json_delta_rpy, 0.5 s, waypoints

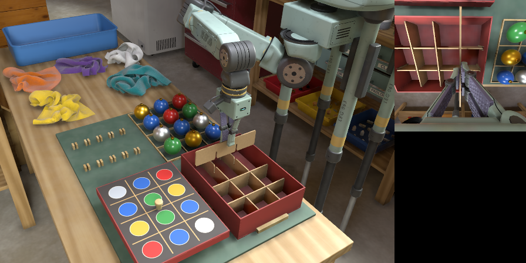R 559 115 140, 0 -1 -100, 1 -100 1, 2. Base. Camera 1076 776 751, -43 -69 -58, -86 52 2

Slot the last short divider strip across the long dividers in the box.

{"arm": {"position": {"x": -0.4, "y": -0.5, "z": -27.4}, "grip": 0.00}, "base": {"forward": 0.0, "left": 0.1, "turn_left": 0.0}}
